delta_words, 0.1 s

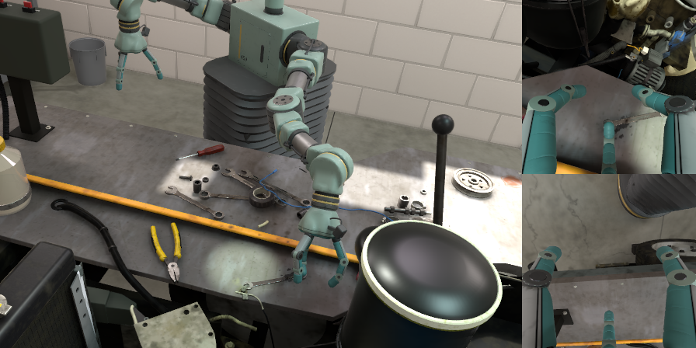R -348 676 1376, 0 100 0, 65 0 -76, 142, tips 0 -82 147, 71 41 147, -71 41 147. L 176 776 680, -12 81 -58, -70 -48 -53, 74, tips 0 46 146, 40 -23 146, -38 -22 146. Camera 796, 5 60 80, 100 -9 0

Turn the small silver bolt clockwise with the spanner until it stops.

R right 0 tipaway 0 L left 3 down 1 away 11 tipaway 2 tipleft 1 open 2t500500500i500500500m498498501
